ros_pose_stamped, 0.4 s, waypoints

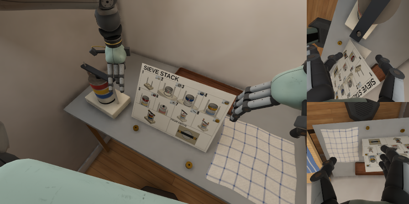R 355 -197 394, 1 0 -100, 24 97 0, 112, tips 0 -65 145, 23 64 147, 0 64 147, -23 64 147. L 557 267 260, 0 0 -100, 98 20 0, 84, tips 0 55 145, 23 -99 132, 0 -46 147, -23 -102 129. Base. Camera 127 17 689, 59 14 -80, 24 -97 0
right_pose: {position: {x: 0.3548, y: -0.1975, z: 0.3938}, orientation: {x: 0.122, y: 0.992, z: 0.001, w: 0.005}}
right_gripper: {position: 0.1119}
right_thumb: {thumb_x: 0.0000, thumb_y: -0.0652, thumb_z: 0.1448}
right_index: {index_x: 0.0230, index_y: 0.0636, index_z: 0.1472}
right_middle: {middle_x: 0.0000, middle_y: 0.0644, middle_z: 0.1466}
right_ring: {ring_x: -0.0230, ring_y: 0.0640, ring_z: 0.1466}
left_pose: {position: {x: 0.5572, y: 0.2668, z: 0.2604}, orientation: {x: -0.634, y: -0.773, z: 0.002, w: 0.001}}
left_gripper: {position: 0.0841}
left_thumb: {thumb_x: 0.0000, thumb_y: 0.0555, thumb_z: 0.1454}
left_index: {index_x: 0.0230, index_y: -0.0994, index_z: 0.1320}
left_middle: {middle_x: 0.0000, middle_y: -0.0463, middle_z: 0.1467}
left_ring: {ring_x: -0.0230, ring_y: -0.1022, ring_z: 0.1291}
base: {forward: 0.0000, left: 0.0000, turn_left: 0.000}

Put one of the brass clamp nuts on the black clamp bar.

right_pose: {position: {x: 0.3548, y: -0.1975, z: 0.3938}, orientation: {x: 0.118, y: 0.993, z: 0.001, w: 0.006}}
right_gripper: {position: 0.1132}
right_thumb: {thumb_x: 0.0000, thumb_y: -0.0656, thumb_z: 0.1447}
right_index: {index_x: 0.0230, index_y: 0.0640, index_z: 0.1471}
right_middle: {middle_x: 0.0000, middle_y: 0.0643, middle_z: 0.1466}
right_ring: {ring_x: -0.0230, ring_y: 0.0632, ring_z: 0.1474}
left_pose: {position: {x: 0.5157, y: 0.2258, z: 0.1804}, orientation: {x: -0.464, y: -0.886, z: 0.003, w: -0.001}}
left_gripper: {position: 0.0610}
left_thumb: {thumb_x: 0.0000, thumb_y: 0.0423, thumb_z: 0.1455}
left_index: {index_x: 0.0230, index_y: -0.1024, index_z: 0.1292}
left_middle: {middle_x: 0.0000, middle_y: -0.0353, middle_z: 0.1467}
left_ring: {ring_x: -0.0230, ring_y: -0.1023, ring_z: 0.1290}
base: {forward: 0.0002, left: 0.0001, turn_left: 0.000}
